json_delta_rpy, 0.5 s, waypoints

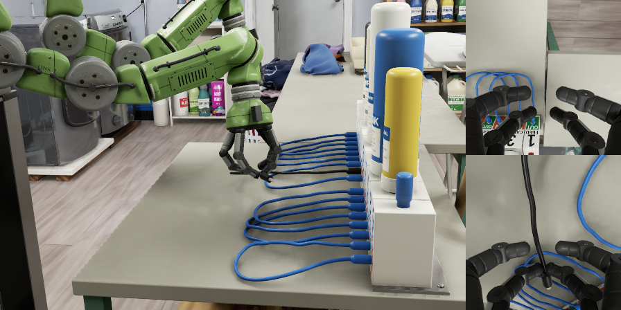R 544 -36 64, 14 -24 -96, 85 53 -1, 26, tips 18 -21 130, 18 21 130, -18 10 144, -18 -8 144. L 484 399 173, 30 0 -95, 0 100 0, 26, tips 18 21 131, 18 -21 131, -18 -16 146, -18 17 146. Base. Camera 709 -1188 463, -17 94 -29, 98 17 -4

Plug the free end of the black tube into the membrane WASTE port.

{"right": {"position": {"x": 67.3, "y": 21.7, "z": 0.0}, "rotation": {"roll": 0.6, "pitch": -0.6, "yaw": 34.9}, "thumb": {"thumb_x": 0.0, "thumb_y": 0.6, "thumb_z": 0.2}, "index": {"index_x": 0.0, "index_y": 0.4, "index_z": 0.7}, "middle": {"middle_x": 0.0, "middle_y": -19.0, "middle_z": -9.0}, "ring": {"ring_x": 0.0, "ring_y": 21.6, "ring_z": -12.7}}, "left": {"position": {"x": -0.3, "y": -0.6, "z": 0.5}, "rotation": {"roll": 0.0, "pitch": 0.1, "yaw": -0.3}, "thumb": {"thumb_x": 0.0, "thumb_y": 0.2, "thumb_z": 0.2}, "index": {"index_x": 0.0, "index_y": 0.4, "index_z": 0.0}, "middle": {"middle_x": 0.0, "middle_y": -0.2, "middle_z": -0.2}, "ring": {"ring_x": 0.0, "ring_y": 0.6, "ring_z": -0.2}}, "base": {"forward": 0.1, "left": 0.0, "turn_left": 0.0}}
